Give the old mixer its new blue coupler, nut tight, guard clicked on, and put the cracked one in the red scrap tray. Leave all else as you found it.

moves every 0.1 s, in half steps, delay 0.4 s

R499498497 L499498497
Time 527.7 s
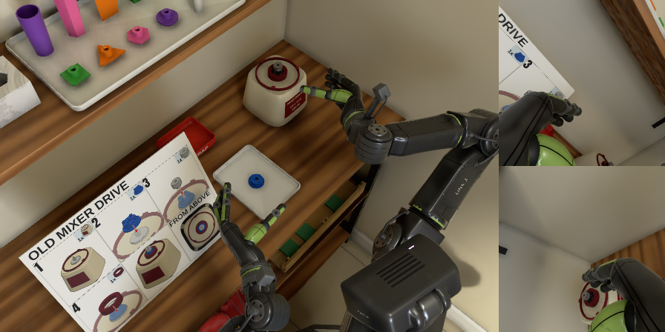C557 R543707443422509562561534572096t515488623i521606624m504606625r487607622l472604602e633713412 L506716371538498592592500462096t515512623i521394624m504394625r487393622l472396602e468767281

hold
Ri501500500r500489501l500498501
Ri502500500m501500500r500458494l502476507
Ri502500500m502500500r502437467l506446496 L498500499
Rm502500500r503449447l507439468
Rr502476456l505461455
R498498499l501489465
Rr500500496l500501483
Rr500500498
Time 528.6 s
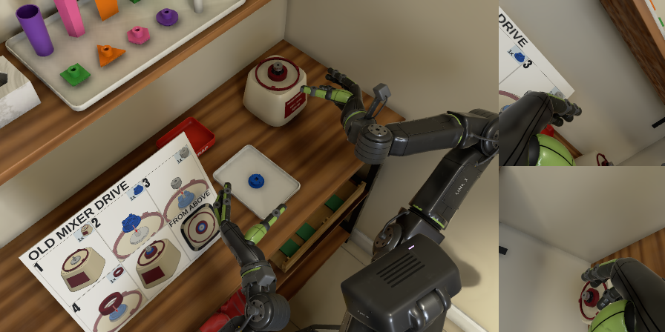C557 R543707443422509562561534572096t515488623i523605624m505606625r488563614l474577609e633713412 L506716371538498592592501462096t515512623i521394624m504394625r487393622l472396602e468767281

Rr500501496l501500497 Lm500502500
Li498500500m500519499r500511501l500502501
Rr500500498 Li496500500m500544485r500542494l502524507
Rr500500499 Li495500500m502555462r502563467l506554496
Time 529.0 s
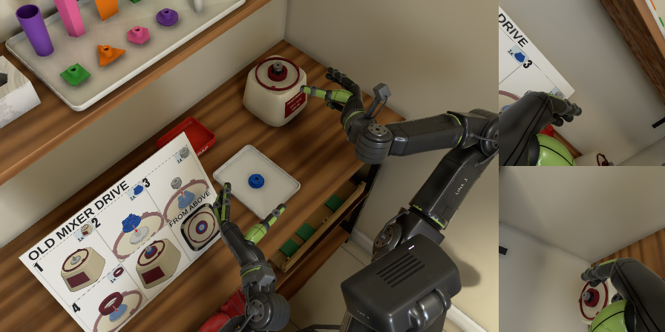C557 R543707443422509562561534572096t515488623i523606624m506606625r490539570l478539563e633713412 L506716371538498592592500462096t515512623i521394624m504394625r487393622l472396602e468767281

Lm502541456r503551448l507561468
Li498500500m502518469l505539455
Ll501511465
Lm500501494l500499484
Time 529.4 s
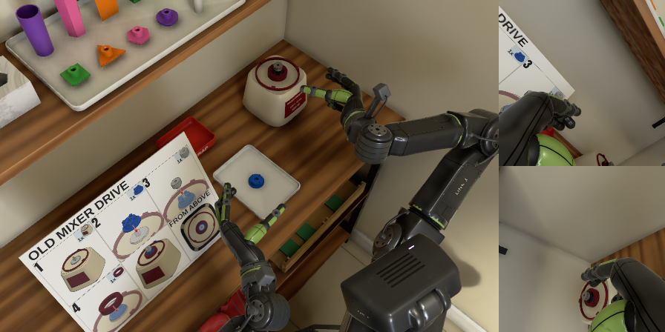C557 R543707443422509562561534572096t515488623i523606624m506606625r490540567l479539560e633713412 L506716371538498592592500462092t515512623i519394624m504416623r487409622l472402605e468767281

Lm500500495r500500495l500499494
R499494497 L499496497l501500497
R499488497e500490500 L499488497e500488500
R498478499e499478502 L498476499e500478500
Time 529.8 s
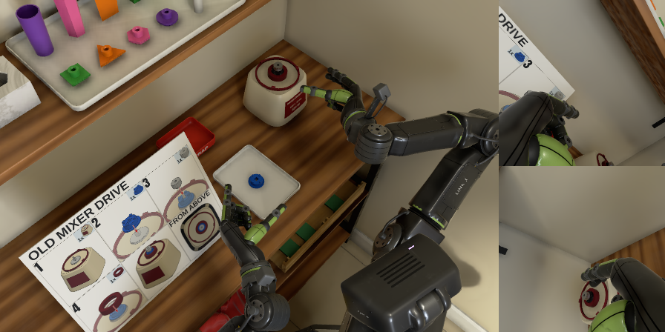C557 R543707443422509562561534572096t515488623i523606624m506606625r490540566l479539560e633713412 L506716371538498592592500462071t515512623i516395624m506456579r490460571l479462566e468767281

R498466499e499468502 L498466499e500468500
R498458496e500462500 L498460499e500462500
R498450496e499458497 L499452497e501454503
R499450497e499458497 L499450497e500454504
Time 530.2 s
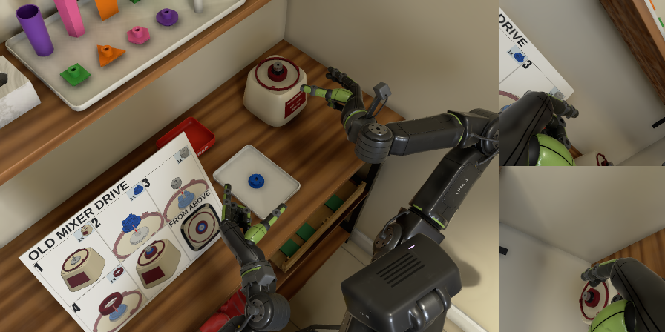C557 R543706443422509562561534572096t515488623i523606624m506606625r490540566l479539560e633712412 L507715371538498592592500462072t515512623i516395624m506456574r490460567l479461560e468766281

R499454497e501460498 L499454497e501456503
R498458499e500462500 L498458499e500460500
R498462499e501464503 L497462498e500464500
R499462497e502462501 L498462496e500464500
